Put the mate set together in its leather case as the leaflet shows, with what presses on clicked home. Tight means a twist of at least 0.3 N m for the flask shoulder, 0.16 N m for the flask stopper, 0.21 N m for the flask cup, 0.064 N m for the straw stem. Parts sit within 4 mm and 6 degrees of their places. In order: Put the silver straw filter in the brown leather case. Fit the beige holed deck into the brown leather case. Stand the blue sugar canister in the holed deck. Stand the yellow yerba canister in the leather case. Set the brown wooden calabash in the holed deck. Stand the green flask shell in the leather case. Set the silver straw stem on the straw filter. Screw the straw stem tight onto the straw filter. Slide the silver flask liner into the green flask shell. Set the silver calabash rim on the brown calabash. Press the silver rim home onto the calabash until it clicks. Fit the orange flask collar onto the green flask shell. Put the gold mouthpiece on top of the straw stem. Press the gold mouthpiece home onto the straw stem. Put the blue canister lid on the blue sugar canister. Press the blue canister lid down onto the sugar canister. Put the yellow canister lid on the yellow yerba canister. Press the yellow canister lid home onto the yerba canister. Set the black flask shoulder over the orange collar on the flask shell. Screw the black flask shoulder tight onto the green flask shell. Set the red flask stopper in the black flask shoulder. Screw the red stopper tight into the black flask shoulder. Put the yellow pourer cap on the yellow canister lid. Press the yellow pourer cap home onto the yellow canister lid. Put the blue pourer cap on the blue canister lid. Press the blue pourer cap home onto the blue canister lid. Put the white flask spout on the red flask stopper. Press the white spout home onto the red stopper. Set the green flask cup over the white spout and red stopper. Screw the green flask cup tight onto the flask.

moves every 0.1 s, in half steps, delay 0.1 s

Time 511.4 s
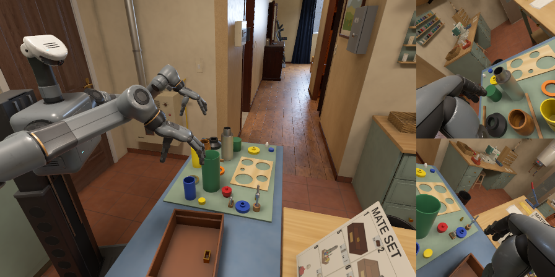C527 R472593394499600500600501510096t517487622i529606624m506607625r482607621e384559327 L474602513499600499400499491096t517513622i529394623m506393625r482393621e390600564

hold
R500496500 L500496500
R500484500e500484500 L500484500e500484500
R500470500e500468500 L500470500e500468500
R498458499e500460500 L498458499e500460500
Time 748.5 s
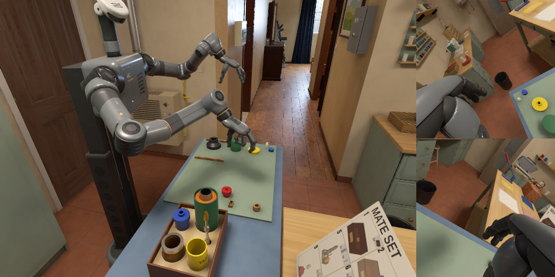C527 R529617455500600498592499461079t517499623i528594625m506595625r487540567e437579405 L526572549499600500401499512096t517513622i529394623m506393625r482393621e454569615

R558534610501468498500e553512566
R553538610503466499500e550510569
R548542612503466499500e546510573
R543546614503466499500e541508578
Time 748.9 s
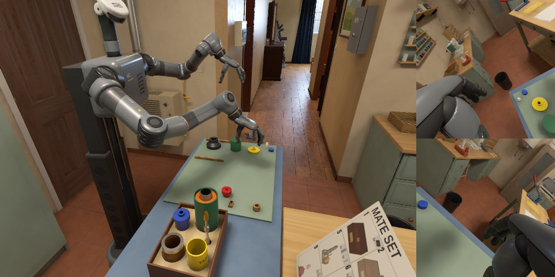C527 R541625479501600499599499486079t517499623i528594625m506595625r487540567e449581421 L526572549499600499401499512096t517513622i529394623m506393625r482393621e454569615

R543548614503466499500e539504584
R542550611502466501500
R539552608502468501500
R533556596503472499500
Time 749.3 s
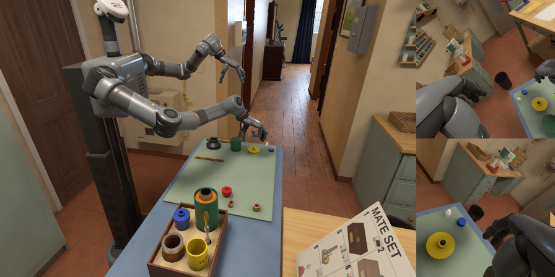C527 R549634501500600499600501509079t517499623i528594625m506595625r487540567e456581436 L526572549499600500401499512096t517513622i529394623m506393625r482393621e454569615

R528558579503476499500
R517552549503486499500
R507542523
R502526505503500499500
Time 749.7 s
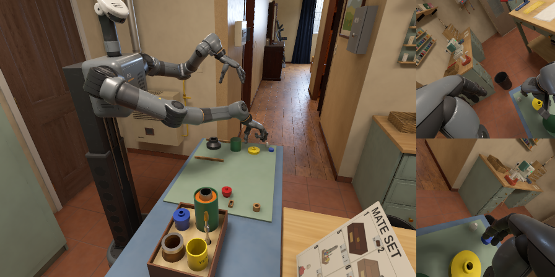C527 R554647517500600499597500524079t517499623i528594625m506595625r487540567e459581459 L526572549499600499401499512096t517513622i529394623m506393625r482393621e454569615

R500510500
hold
hold
hold
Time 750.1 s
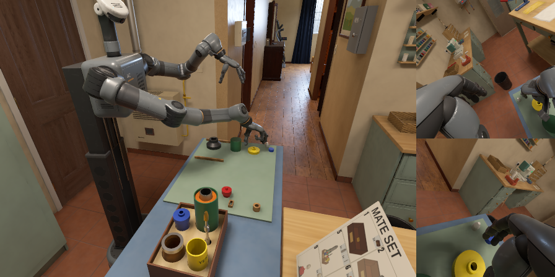C527 R555648517500600500597500524079t517499623i528594625m506595625r487540567e458581460 L526572549499600499401499512096t517513622i529394623m506393625r482393621e454569615

hold
R499520497503500499500
R497540497503500497500
R498548499
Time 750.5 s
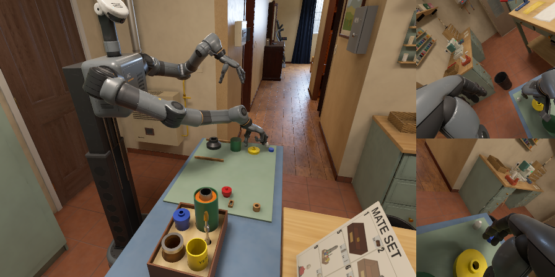C527 R554652517501600501597499524079t517499623i528594625m506595625r487540567e457583461 L526572549499600499401499512096t517513622i529394623m506393625r482393621e454569615

R500546500t500505500i500498500m500497500
R499532502t500507500i500495500m500495500
R500516500t500507500
Rt500506500i500495500m500495500
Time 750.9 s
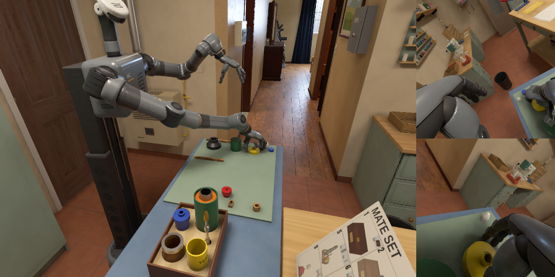C527 R554659517501600501597498524070t517504623i528590625m506590625r487540567e456584467 L526572549499600499401499512096t517513622i529394623m506393625r482393621e454569615

Rt500506501i500495500m500495500
Rt500506501i500495500m500495500
Ri500495500m500495500
Rt500504500i500495500m500495500
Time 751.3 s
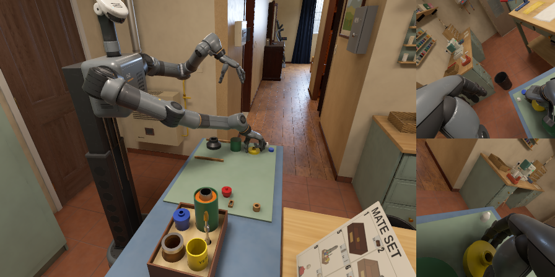C527 R554659517501600501597499524062t517507624i527585625m506585625r487540567e456584467 L525572549499600499401499512096t517513622i529394623m506393625r482393621e454569615

Rt500502500i500499500m500499500
Rt501511500i500496500m500496499r500500498
Rt501520499i500493500m500493499r500500497
R501500498t501523498i499491499m500491498r500500497
R500484496t501523497i499490499m500489498r500500497
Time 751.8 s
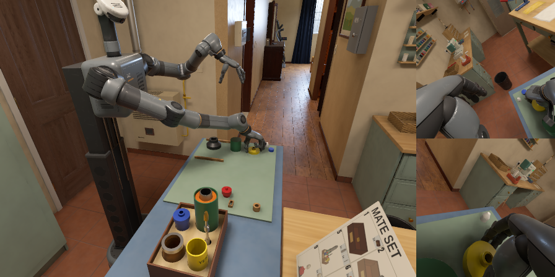C527 R554659517501600501597499524059t517508624i527583625m506584625r487540565e456584467 L525572549499600499401499512096t517513622i529394623m506393625r482393621e454569615

R496464489502502501500i499489499r500500497e510496445
R487448466502508501500r500500497
R474440437500514500500t502521498r500500497
R465442414500520500500
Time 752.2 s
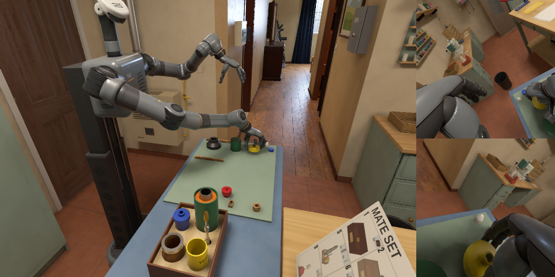C527 R552651511501600502598499519058t516509624i527583625m506584625r487541561e456585449 L526572549499600499401499512096t517513622i529394623m506393625r482393621e454569615

R460446400499524502500r500501497
R456452394499526502500e467498395
R455454392501526503500
R455456392501526503500r500501499
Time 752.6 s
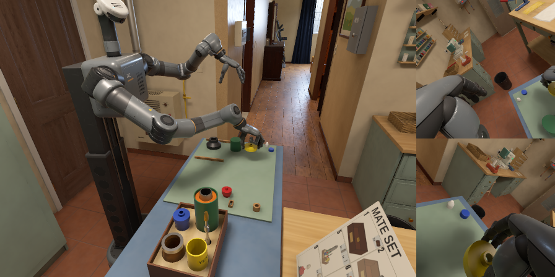C527 R543639489502600501600498501058t516509624i527583625m506584625r487541557e448585425 L526572549499600499401499512096t517513622i529394623m506393625r482393621e454569615

R456456390499526502500
R454456389499526502500e452482421
R454458389498526504500
R454460389498526504500
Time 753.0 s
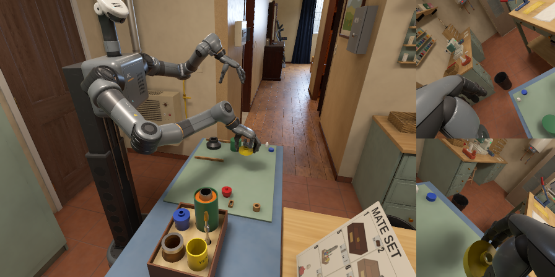C527 R533629465501600501598499482058t516509624i527583625m506584625r486542557e437582408 L526572549499600499401499512096t517513622i529394623m506393625r482393621e454569615

R454462389499526502500
R455464387499526502500
R455464387499526502500e440460444
R453466386499528502500
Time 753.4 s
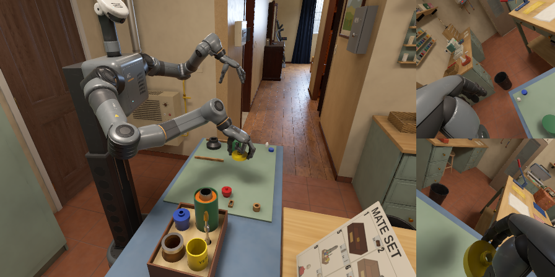C527 R522621441501600501593500463058t516509624i527583625m506584625r486542557e423576395 L526572549499600499401499512096t517513622i529394623m506393625r482393621e454569615

R453468386499528502500
R455470387501526503500
R455472387501526503500
R453474386499528502500e436436471
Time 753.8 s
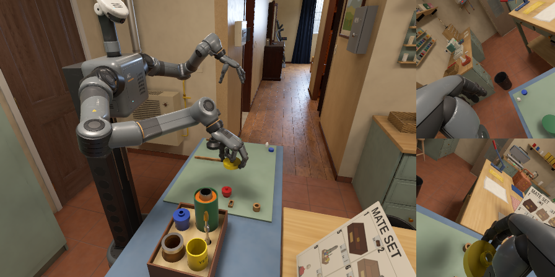C527 R512614416500600501583501445058t516509624i527583625m506584625r486542557e408566386 L526572549499600499401499512096t517513622i529394623m506393625r482393621e454569615

R453476386499528502500
R453476386499528502500
R451478385499528502500
R454480384500528500500t503521498
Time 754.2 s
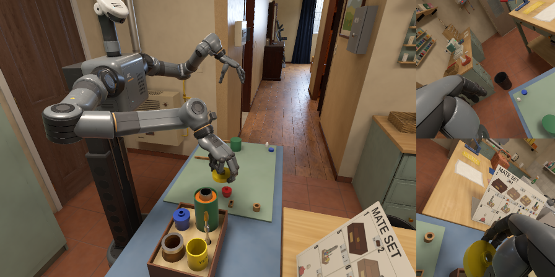C527 R501609391499600501569501428058t516509624i527583625m506584625r486542557e395550382 L526572549499600499401499512096t517513622i529394623m506393625r482393621e454569615

R453482386500528500500
R455484392499526502500e475416511
R459490398499526502500
R465504414497526501500
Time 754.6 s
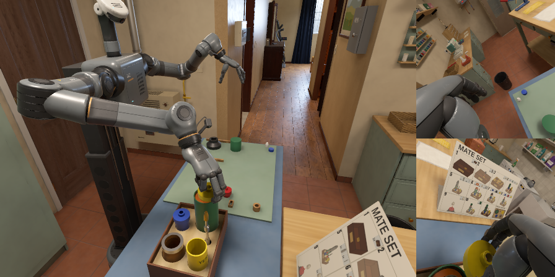C527 R491606366499600502553502415058t517509624i527583625m506583625r486542557e389533384 L526572549499600499401499512096t517513622i529394623m506393625r482393621e454569615

R471520429497524501500
R476538445500516500500
R483552459
R488562473
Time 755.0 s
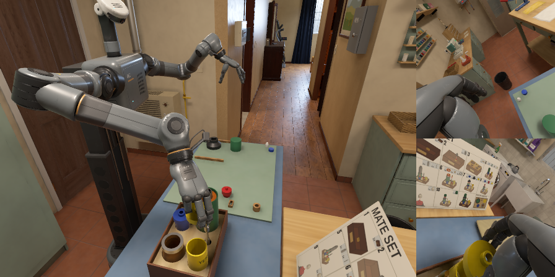C527 R485611352499600502540502408058t517509624i527583625m506583625r486542557e388536383 L526572549499600499401499512096t517513622i529394623m506393625r482393621e454569615

R491568485
R498560495
R500546500
R500524500
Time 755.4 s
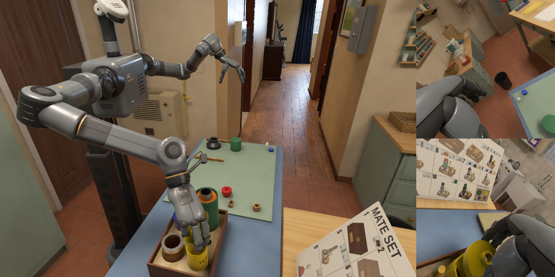C527 R484625349499600502540502408058t517509624i527583625m506583625r486542557e388548382 L526572549499600499401499512096t517513622i529394623m506393625r482393621e454569615

hold
hold
R499500502
R499502502499500502500
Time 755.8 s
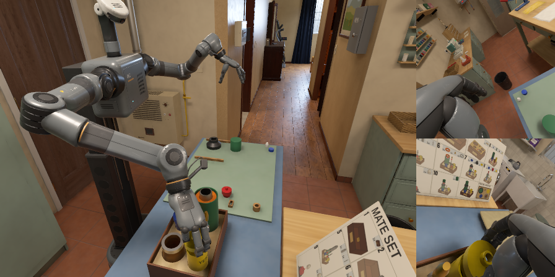C527 R484627349499600501540502408058t517509624i527583625m506583625r486542557e388548382 L526572549499600499401499512096t517513622i529394623m506393625r482393621e454569615

R501518503497500503500
R501534503495500502500t501522498
R501536503497500503500
R501524503
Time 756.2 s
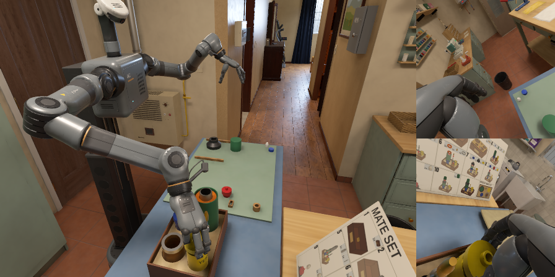C527 R484632349497600499540500408058t517509624i527583625m506583625r486542557e389554382 L526572549499600499401499512096t517513622i529394623m506393625r482393621e454569615

R499518502
R497512501
R500506500
hold
